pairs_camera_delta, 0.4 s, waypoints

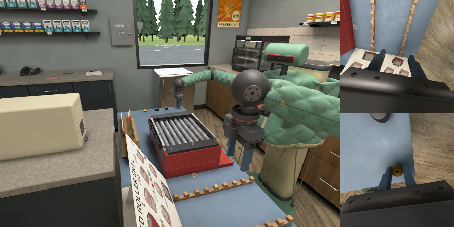R 74 -61 1641, 0 92 40, -28 -38 88, 29. L 192 130 532, 0 92 40, 26 38 -89, 59. Base. Camera 613, 0 -92 -40

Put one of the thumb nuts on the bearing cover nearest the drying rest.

R: position x=+0 y=-26 z=-23 rotation rx=-0.1 ry=+0.0 rz=+0.0 grip=-29 | L: position x=+0 y=+0 z=+0 rotation rx=+0.1 ry=+0.0 rz=+0.0 | base forward=+0 left=+0 turn_left=+0.0
